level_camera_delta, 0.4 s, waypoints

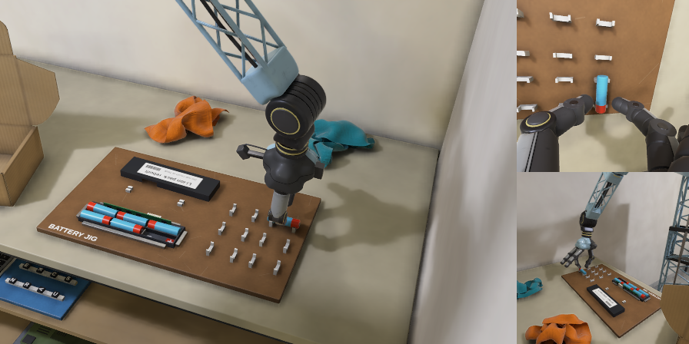R 88 767 893, 1 98 20, 31 -19 93, 27, tips 0 -26 176, 30 125 156, 0 24 178, -30 124 157. Camera 839, 3 61 80, 100 -4 0

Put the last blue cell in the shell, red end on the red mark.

R501530505500503500499t500500500i500499500m500500500r500501500
